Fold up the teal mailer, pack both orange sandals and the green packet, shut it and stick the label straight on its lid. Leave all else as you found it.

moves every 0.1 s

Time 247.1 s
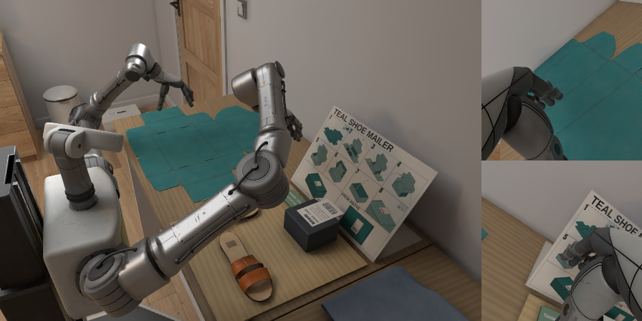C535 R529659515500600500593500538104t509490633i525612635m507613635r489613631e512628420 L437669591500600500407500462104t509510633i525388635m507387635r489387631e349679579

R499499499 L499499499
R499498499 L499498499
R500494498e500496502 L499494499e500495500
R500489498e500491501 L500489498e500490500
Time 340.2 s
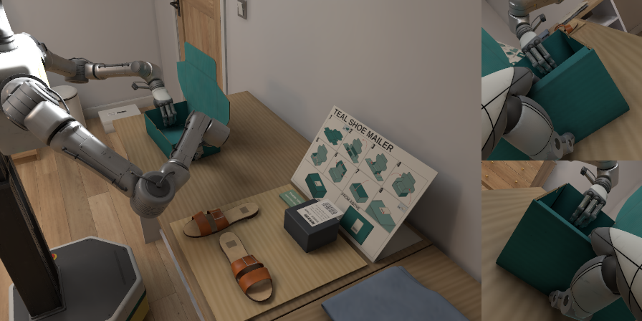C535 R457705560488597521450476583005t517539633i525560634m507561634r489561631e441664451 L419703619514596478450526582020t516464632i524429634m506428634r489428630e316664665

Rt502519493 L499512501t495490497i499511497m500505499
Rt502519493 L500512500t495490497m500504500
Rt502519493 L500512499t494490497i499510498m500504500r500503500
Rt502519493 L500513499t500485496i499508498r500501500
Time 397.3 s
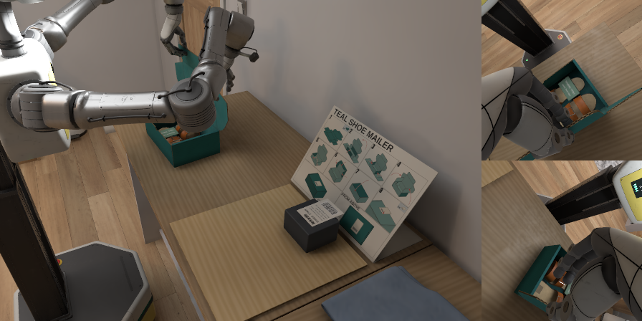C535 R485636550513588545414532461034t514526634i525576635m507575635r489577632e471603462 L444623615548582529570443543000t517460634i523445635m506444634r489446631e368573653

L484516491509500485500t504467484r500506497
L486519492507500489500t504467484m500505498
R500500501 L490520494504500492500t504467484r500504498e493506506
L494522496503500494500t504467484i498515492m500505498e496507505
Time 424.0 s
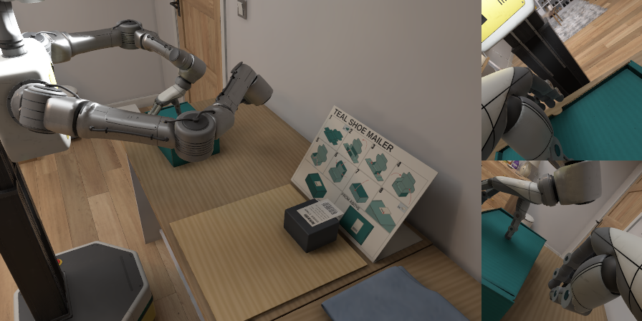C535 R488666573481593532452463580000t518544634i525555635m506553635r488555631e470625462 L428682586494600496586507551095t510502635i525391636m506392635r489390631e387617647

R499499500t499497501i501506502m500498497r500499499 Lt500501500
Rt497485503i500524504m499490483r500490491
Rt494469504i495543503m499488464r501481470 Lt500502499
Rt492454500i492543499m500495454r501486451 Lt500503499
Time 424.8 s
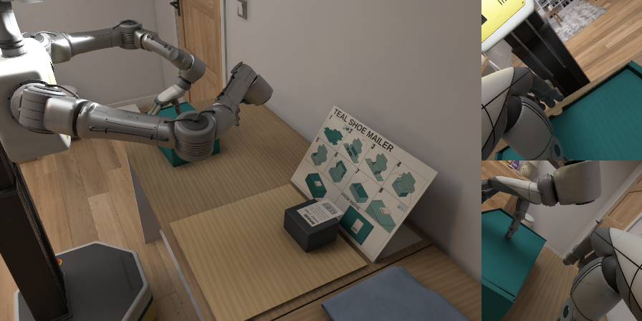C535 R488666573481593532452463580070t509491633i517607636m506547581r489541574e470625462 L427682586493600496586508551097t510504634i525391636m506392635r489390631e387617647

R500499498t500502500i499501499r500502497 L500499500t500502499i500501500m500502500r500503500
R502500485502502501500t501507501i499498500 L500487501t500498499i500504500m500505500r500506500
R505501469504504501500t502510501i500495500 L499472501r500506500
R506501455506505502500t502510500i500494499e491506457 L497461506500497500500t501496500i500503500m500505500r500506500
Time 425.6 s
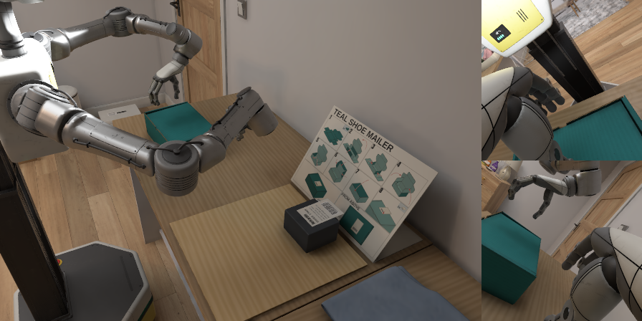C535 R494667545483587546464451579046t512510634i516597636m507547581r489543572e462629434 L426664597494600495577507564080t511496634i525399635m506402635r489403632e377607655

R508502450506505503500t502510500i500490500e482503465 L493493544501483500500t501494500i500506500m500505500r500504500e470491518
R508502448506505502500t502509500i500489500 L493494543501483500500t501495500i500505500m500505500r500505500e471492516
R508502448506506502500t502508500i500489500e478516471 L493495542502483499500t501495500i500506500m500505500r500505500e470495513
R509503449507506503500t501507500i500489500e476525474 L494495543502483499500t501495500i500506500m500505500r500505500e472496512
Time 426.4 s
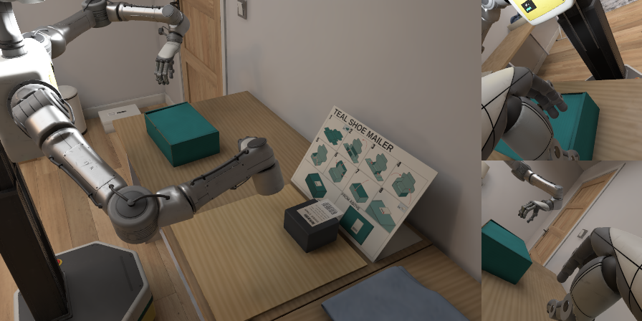C535 R503669498488574566482433572015t515528633i517572635m507547580r489543571e442642408 L421659637498600496533504594054t513484634i525414635m506415635r489415631e350601668

R509503449507506503500t500499500i500498500m500501500r499500500e481525493 L493495543502483499500t501496500i500505500m500505500r500505500e481496505
R509504449507506502500t500500501i499501501m500500501r500500501e484523496 L494494543502483499500i500505500m500505500r500505500e483496504
R508504449506506502500t499502500i499499500m500500501r500500501e486522499 L494494542502484499500t501497501i500505500m500505500r500505500e485497503
R508504450506506503500t501518495i502483494m500500497r500501497 L493495542502484500500t500497501i500505500m500505500r500505500e486497502
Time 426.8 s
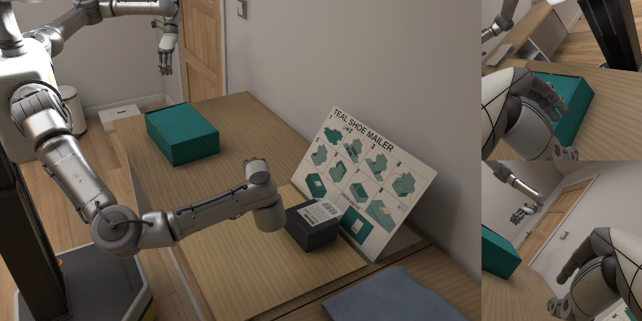C535 R507670476493567574491426566008t516533633i517567634m507547580r489543571e433651404 L419657656499600498509502600044t514480634i525420635m506421635r489422631e341599670

R507504453506505503500t500500501i500502501m500500501r500500501e495511502 L493496540501484500500t501496500i500505500m500505500r500505500
R506503462505504502500m500500501r500500501e499511505 L495496534501486499500t501495500i500504500m500505500r499505500
R504502472504503502500e501508506 L496496526502490499500t501495500i500504500m500505500r499505500
R502501485e503503504 L497497514501495500500t501496500i500504500m500505500r500505500
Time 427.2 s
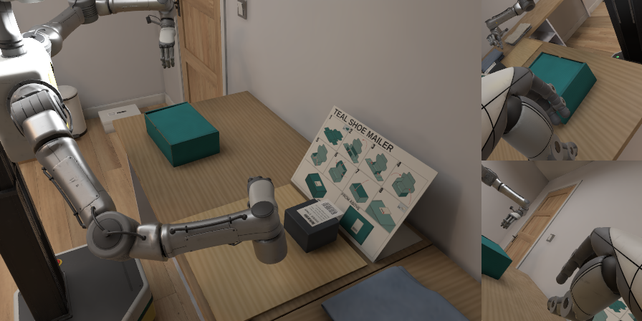C535 R509671461496561579496421561011t515532634i517570636m507547580r489543571e431655404 L418655669500600500490500599032t514475634i525425635m506427635r488428631e337598670

Ri499501500e503501503 L498499504t501496500i500504500m500505500r500505500
Lt501495500i500505500m500505500r500505500
R499499501 Li500505500m500505500r500505500
Lt501496500i500505500m500505500r500505500
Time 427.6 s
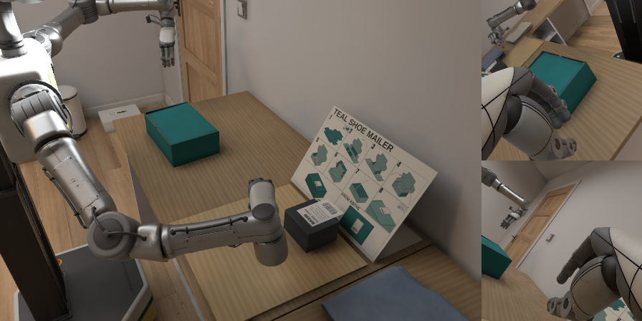C535 R510671461495561579497421561012t515531635i516570636m507547580r489543571e431655404 L418655669500600499490501599021t515470634i525431635m506434635r489434631e337598670

L499499500t501496500i500505500m500505500r500505500
Lt501496500i500505500m500505500r500505500
Lt501495500i500505500m500505500r500505500
Lt501495500i500505500m500505500r500505500 B500497502
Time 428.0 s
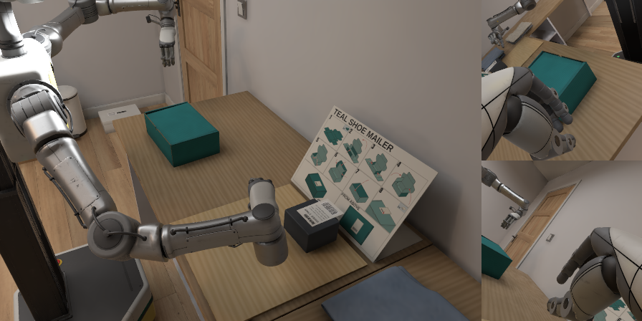C535 R510671461495561579497421561012t515531635i516570636m507547580r489543571e431655404 L418655669500600499490501599010t516465634i525437635m506440636r489440631e337598670

Lt501496500i500505500m500505500r500505500 B499490505
Lt501496500i500505500m500505500 B498481510
Lt501496500i500505500 B496472515
Lt501496500i500504500 B496464519
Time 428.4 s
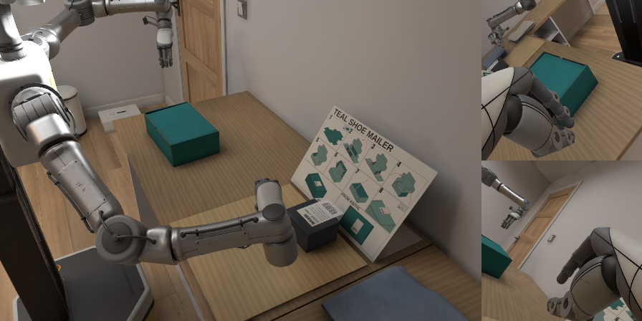C535 R513671460493562578495421561012t515531635i516570636m507547580r489543571e436655400 L415656666500600499487501599000t517460634i525442636m506445636r489444631e335598664

Lt501496501i500503500 B495456523
Lt501496501 B495449527
Lt500498499i500502499m500500499 B494443531
Lt501492497i499505498m500502499 B494439533
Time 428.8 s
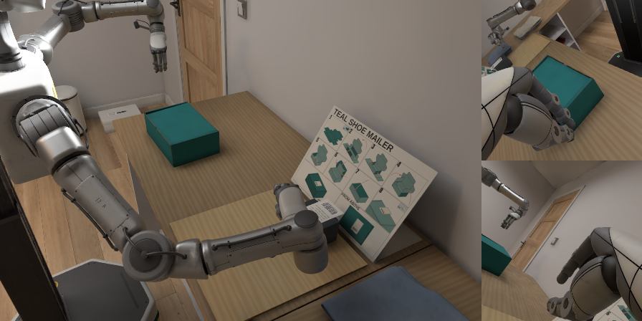C535 R527671453486562578489421561012t515531635i516570636m507547580r489543571e453655389 L411655649500600499478501598000t517457635i525445636m506445635r489445631e331598644

Lt501487495i498507497m500503498 B493435535
Lt503477490i497513494m500506497 B493432536
Lt501486495i498508497m500503498 B494430537
Lt500496499i500503499m500501500 B494430538
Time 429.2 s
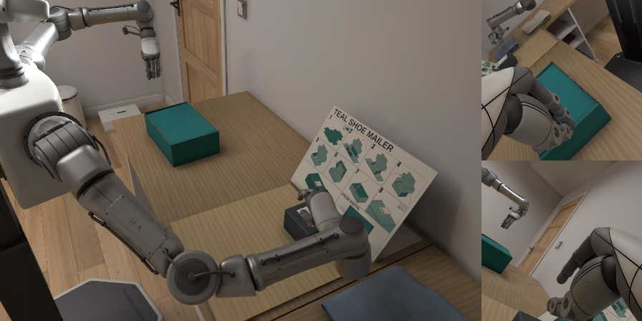C535 R542671448479562576483421559012t515531635i516570636m507547580r489543571e477655376 L407655632500600499469501595000t518453634i525445635m506447634r489445631e328598616

Lt500499499i500502499m500499500 B493431537
B493433536
B494436534
Lm500501500 B494441532
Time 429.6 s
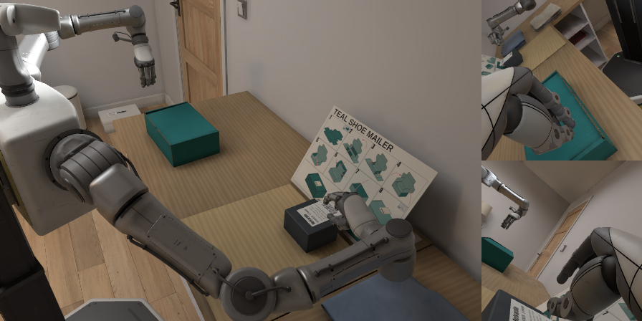C535 R559671445470561573477421557012t515531635i516570636m507547580r489543571e502655367 L405655613500600500459500591000t518455634i526445635m506446634r489445631e328598588

B494446529
B495453525
B496460522
B497468517
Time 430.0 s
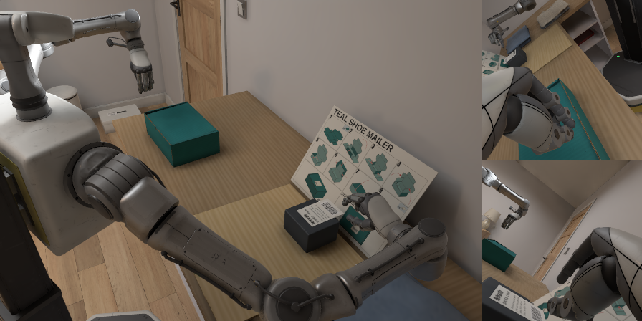C535 R572671443465561571473421555012t515531635i516570636m507547580r489543571e521655361 L405655599500600500452500587000t518455634i526445635m506446635r489445631e330598569

B497476513
B498485508
hold
hold
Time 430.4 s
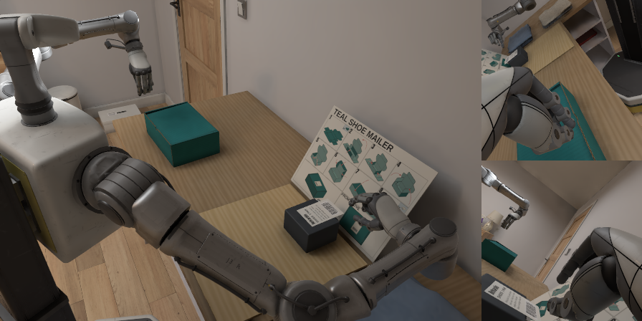C535 R576671443463561570471421554012t515531635i516570636m507547580r489543571e528655359 L405655594500600500449500586000t518455634i526445635m506446635r489445631e331598562

hold
hold
hold
hold
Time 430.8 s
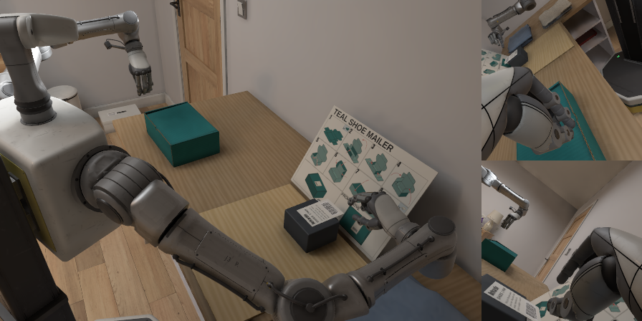C535 R575671444463561570471421554012t515531635i516570636m507547580r489543571e527655359 L405655595500600499449500586000t518455634i526445635m506446635r489445631e331598562

hold
hold
hold
R501507507
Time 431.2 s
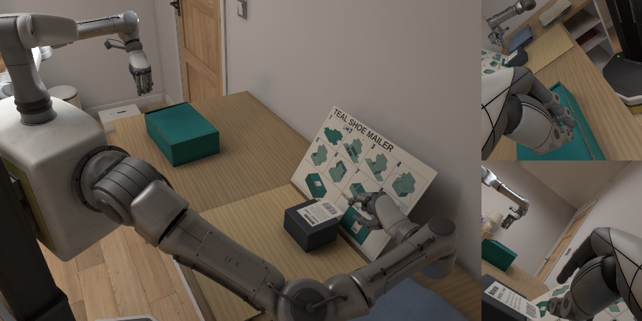C535 R576671444463562570471421554012t515531635i516570636m507547580r489543571e527655359 L405655595500600499449500586000t518455634i526445635m506446635r489445631e331598562

R503517514 Lt500496499i499503499
R503528519500499500500
R502534521
R497530519
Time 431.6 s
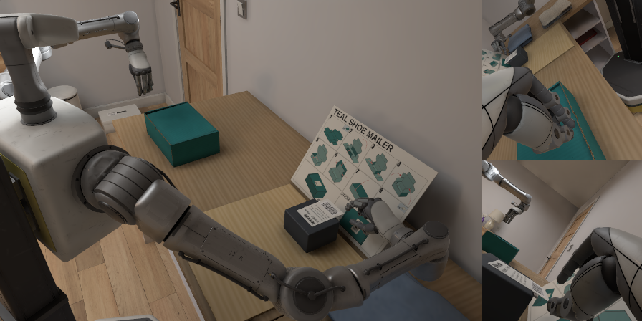C535 R577684452462561569471421554012t515531635i516570636m507547580r489543571e529659370 L405655595500600499449500586000t518455634i525445635m506446635r489445631e331598562

R493521516 Li499503499
R490511515
R489503516
R490499515e499502502
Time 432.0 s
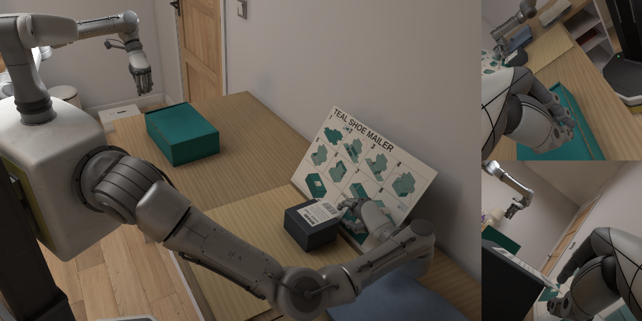C535 R573689459462561569471421554012t515531635i516570636m507547580r489543571e528664374 L405655595500600499449500586000t518455634i525445635m506446635r489445631e331598562

R492499512
R495499507
Lt501497499
hold
Rt500503500i500497500
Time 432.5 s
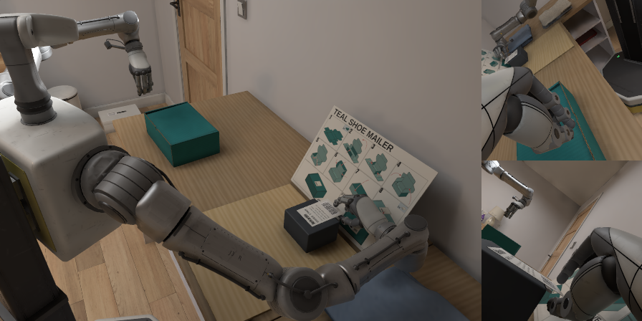C535 R572689462462562569471421554012t515531635i516570636m507547580r489543571e527664374 L405655595500600499449501586000t518455634i525445635m506446635r489445631e331598562

Rt501506500i501494500
Rt501506500i501494500
Rt501506500i501494500
Rt501505500i500494500
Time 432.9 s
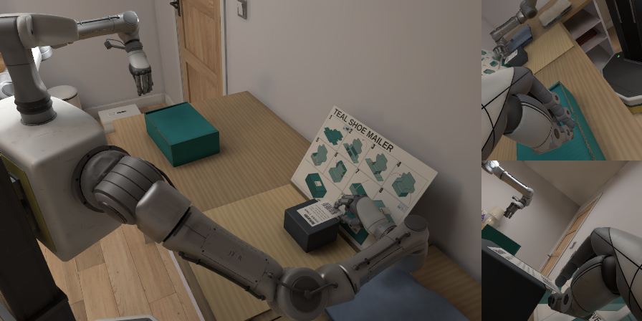C535 R572689462462562569471421554003t516536635i517565636m507547580r489543571e527664374 L405655595500600499449501586000t518455634i525445635m506446635r489445631e331598562

Rt501505500i500494500
Rt501505500i501494500
Rt501505500i501495500
Rt500501500
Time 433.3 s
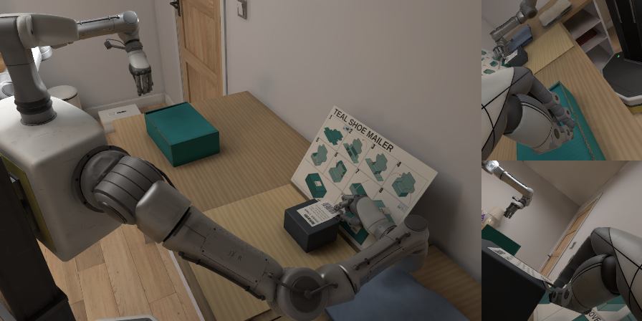C535 R572689462462562569471421554000t517542635i518560637m507547580r489543571e527664374 L405655595500600499449501586000t518455634i525445635m506446635r489445631e331598562

Rt500505498i501492497m500500499r500500499
Rt501509496i502489495m500500496r500500497
Rt501511496i502488495
Rt501510496i502488495m500500497r500500497
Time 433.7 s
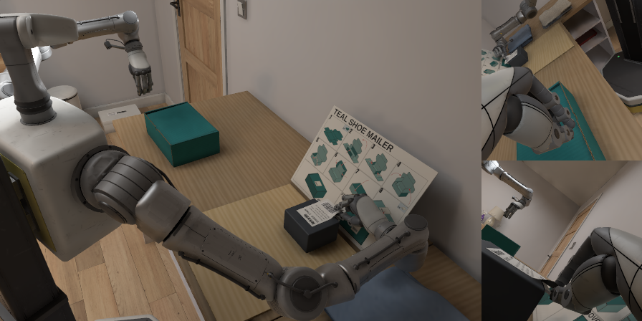C535 R572688462462561569471421554000t518545634i518558636m507547577r489544569e527664374 L405655595500600499449501586000t518455634i525445635m506446635r489445631e331598562

Rt500508497i502487495m500500497r500500497
Rt500507497m500500497r500500497
Rt500507497m500500497r500500497
Rt500507498m500500497r500501497
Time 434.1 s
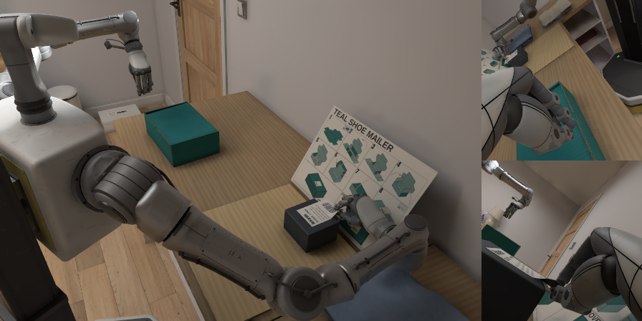C535 R572688462462561569471421554000t518546633i518558636m507547574r489544566e527664374 L405655595500600499449501586000t518455634i525445635m506446635r489445631e331598562

R499499498t500507498m500500497r500501497
R499495498t500507498m500500497r500501497 Li499502499
R499490498t500507497m500500497
R499483498t500507497m500501498r500501498
